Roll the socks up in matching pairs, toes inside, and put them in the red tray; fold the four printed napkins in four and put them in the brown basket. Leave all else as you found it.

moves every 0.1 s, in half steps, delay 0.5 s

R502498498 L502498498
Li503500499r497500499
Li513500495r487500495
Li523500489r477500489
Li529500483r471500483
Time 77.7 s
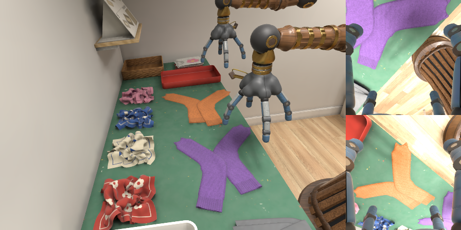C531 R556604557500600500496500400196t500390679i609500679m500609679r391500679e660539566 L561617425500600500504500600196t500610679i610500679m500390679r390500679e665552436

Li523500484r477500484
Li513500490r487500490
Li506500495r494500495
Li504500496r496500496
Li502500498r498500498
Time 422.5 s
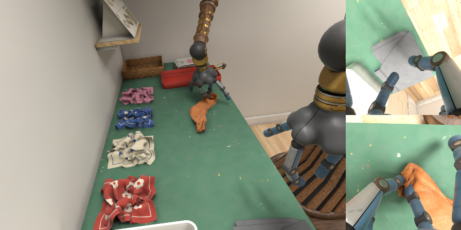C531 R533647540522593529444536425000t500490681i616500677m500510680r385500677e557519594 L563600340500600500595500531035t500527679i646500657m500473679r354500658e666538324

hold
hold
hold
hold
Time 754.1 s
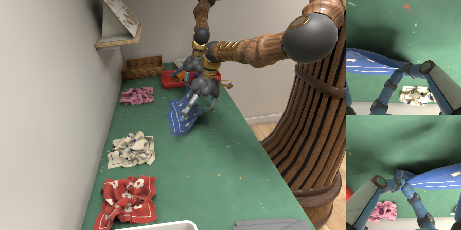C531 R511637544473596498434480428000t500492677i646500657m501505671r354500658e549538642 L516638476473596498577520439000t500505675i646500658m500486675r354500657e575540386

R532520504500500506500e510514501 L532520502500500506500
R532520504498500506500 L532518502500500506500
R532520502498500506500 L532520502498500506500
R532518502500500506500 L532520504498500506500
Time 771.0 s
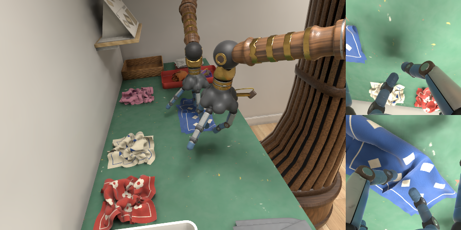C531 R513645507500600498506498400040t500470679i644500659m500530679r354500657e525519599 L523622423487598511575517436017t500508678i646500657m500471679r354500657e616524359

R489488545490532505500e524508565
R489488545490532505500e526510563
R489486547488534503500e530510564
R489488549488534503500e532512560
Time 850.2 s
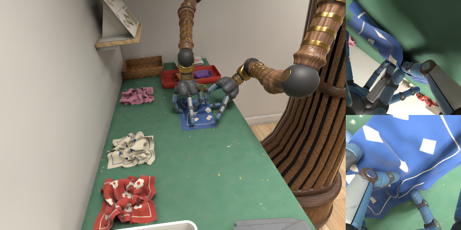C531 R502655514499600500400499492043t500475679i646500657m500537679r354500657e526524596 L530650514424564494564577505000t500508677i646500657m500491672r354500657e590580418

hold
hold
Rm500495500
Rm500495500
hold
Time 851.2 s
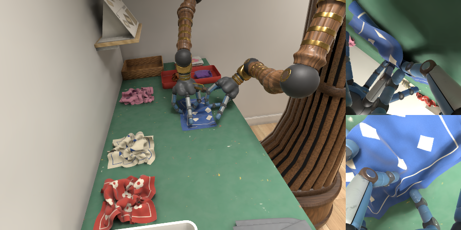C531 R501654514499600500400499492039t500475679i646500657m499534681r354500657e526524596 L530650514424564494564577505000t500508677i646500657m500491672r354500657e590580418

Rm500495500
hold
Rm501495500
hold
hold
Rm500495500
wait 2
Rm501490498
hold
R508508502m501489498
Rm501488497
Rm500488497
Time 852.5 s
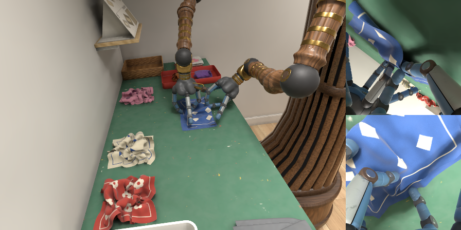C531 R501654514498600500400498492036t500475679i646500657m500530684r354500657e525523596 L530650514424564494564577505000t500508677i646500657m500491672r354500657e590580418

Rm500487496
Rm500486495
Rm500486495
Rm500494496
Rm500488495
Rm500489496
hold
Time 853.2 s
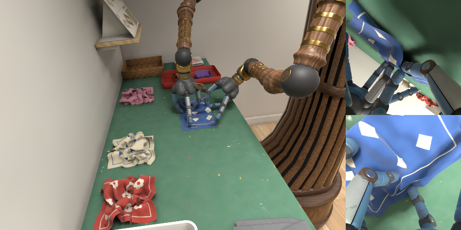C531 R501654514498600500400498492030t500474679i646500657m500524683r354500657e525524596 L530650514424564494564577505000t500508677i646500657m500491672r354500657e590580418

Rm500494498
hold
hold
hold
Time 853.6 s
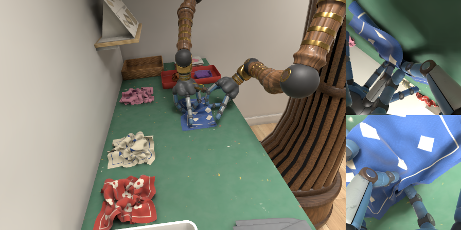C531 R502655514500600500400499492016t500476678i646500657m500511678r354500657e526524596 L530650514424564494564577505000t500508677i646500657m500491672r354500657e590580418

hold
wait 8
R500502500503500486500e501508482
R498502500502500474500
R500500498501500480500
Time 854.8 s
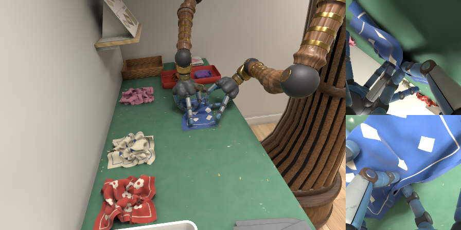C531 R502655514500600500400500492010t500476678i646500657m500506676r354500657e526524596 L530650514424564494564577505000t500508677i646500657m500491672r354500657e590580418

hold
hold
hold
hold
R502500502
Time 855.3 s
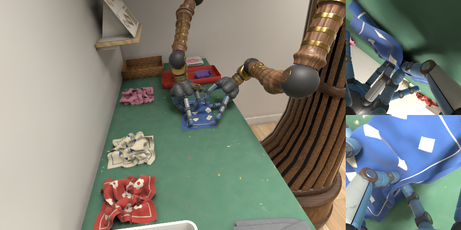C531 R502655514513599501401513492010t500476679i646500657m500506676r354500657e526527593 L530650514424564494564577505000t500508677i646500657m500491672r354500657e590580418

Rt500507500m500494495
Rt500508500m500492494
Rt500509500
Rt500510499m500494495
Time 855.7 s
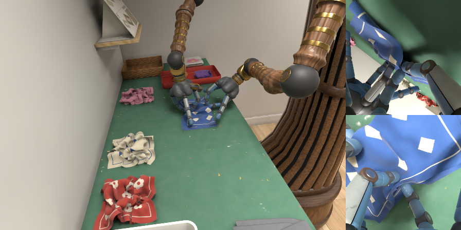C531 R502655514513599501401513492010t500476679i646500657m500506676r354500657e526527593 L530650514424564494564577505000t500508677i646500657m500491672r354500657e590580418

Rt500512497
Rt500515494m500495495
Rm500494495
Rm500493494
Rm500492493
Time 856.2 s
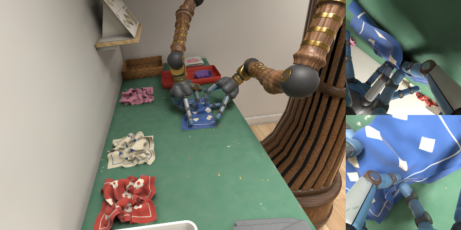C531 R502655514513599501401513492000t500481680i646500657m500500672r354500657e526527593 L530650514424564494564577505000t500508677i646500657m500491672r354500657e590580418

hold
hold
hold
R500492500500500498500 L504496502500500498500
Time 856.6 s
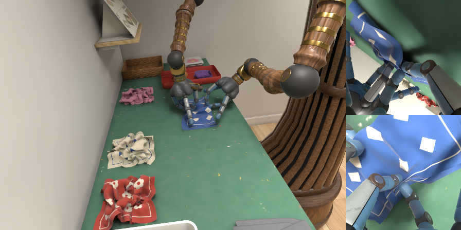C531 R502655514514599501401514492000t500485681i646500657m500502671r354500657e526527593 L530650514424564494564577505000t500508677i646500657m500491672r354500657e590580418

R500484500502500496500
R502480500502500494500 L502496504500500498500
R504478498500500494500 L502494504500500496500
R504478500500500494500 L504494504
R504478500502500494500e497492490 L502492502500500498500
R502476500502500494500e495488488 L502484502500500496500
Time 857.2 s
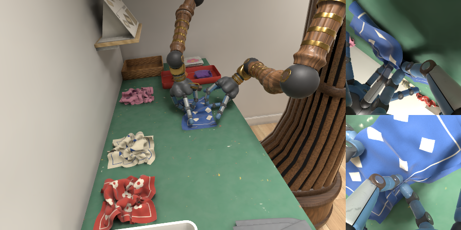C531 R502654514515599502402516492000t500485681i646500657m500503671r354500657e526527593 L530650515424565494565576505000t500508677i646500657m500491672r354500657e590580418

R500472500 L500476500
R500470500500500496500 L500472500502500498500
R502470500500500496500 L500470500502500498500
R502472500500500496500 L502470500500500496500
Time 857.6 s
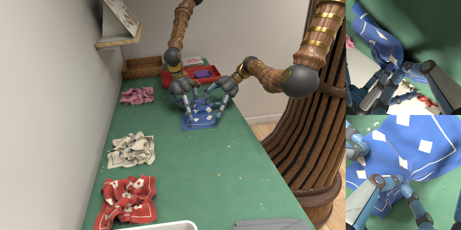C531 R503649514520598502402520492000t500486681i646500657m500503671r354500657e526525593 L530649515426567494566575505000t500508677i646500657m500491672r354500657e590580418

R500472500 L502470502500500496500
R500470500502500496500 L500472502
R502472500 L500474500500500498500
R502484500500500498500 L502482500500500498500
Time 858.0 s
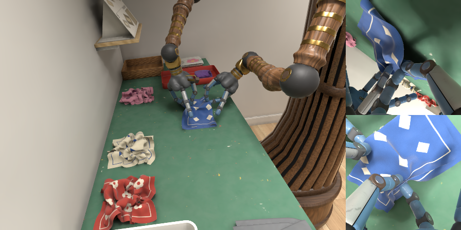C531 R503643513523597502403523492000t500486681i646500657m500503671r354500657e525522594 L530643515427568495568573505000t500508677i646500657m500491672r354500657e589579417

R502494502
hold
hold
hold
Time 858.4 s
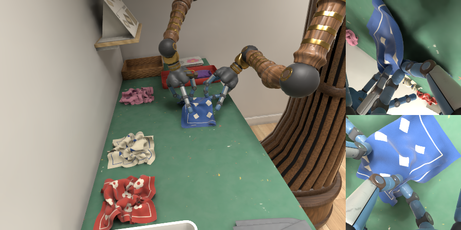C531 R503637513526597502404526493000t500486681i646500657m500503671r354500657e524519595 L530637515429570495570571505000t500508677i646500657m500491672r354500657e589578416

hold
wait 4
R502482496e498488496 L502482498
R503464492e494478494 L502464492
R503456490e494476496 L501458490
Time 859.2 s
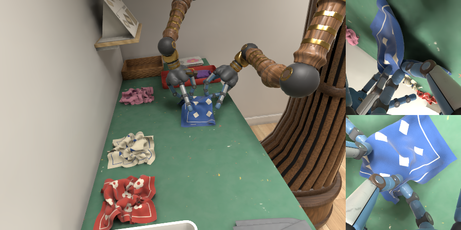C531 R503636513526597502404526493000t500486681i646500657m500503671r354500657e524519595 L530637515429571495570571505000t500508677i646500657m500491672r354500657e589578416

R503458492e496482498 L501460490
R502458492e496482496 L502460492
R502458492e496482496 L503460492
R503460490e496482494 L503460492
R503460492e496482494 L501460490e490490493
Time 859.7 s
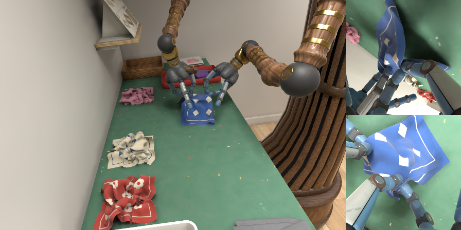C531 R503630512526597502404526492000t500486681i646500657m500503671r354500657e523515595 L530631514430571495571571505000t500508677i646500657m500491672r354500657e588577414

R503464490e498484492 L501466490e492488493
R503472490 L503472490e496490492
R503474490 L503474492
R503472490 L503474490
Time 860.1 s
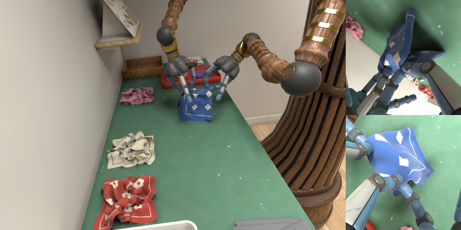C531 R503622510526597502404526492000t500486681i646500657m500503671r354500657e522510596 L530622512430571495571571505000t500508677i646500657m500491672r354500657e587575412

R503472490 L501472490
R503474490 L501472490
R503474490 L503474490
R503476490 L503476492
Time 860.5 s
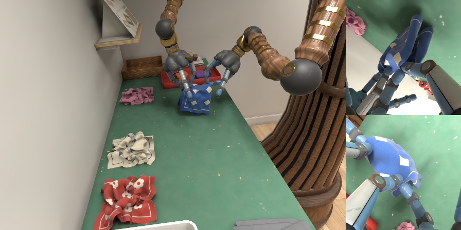C531 R503615507526597502404526493000t500486681i646500657m500503671r354500657e521506595 L530615509430571495571571505000t500508677i646500657m500491672r354500657e586573410

R502484494 L502486494
R502494500
L502498502
hold
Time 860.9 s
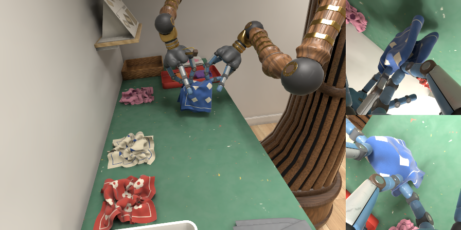C531 R503609505526597502404526493000t500486681i646500657m500503671r354500657e521503594 L531610507429571495571571505000t500508677i646500657m500491672r354500657e586572408

hold
hold
hold
hold
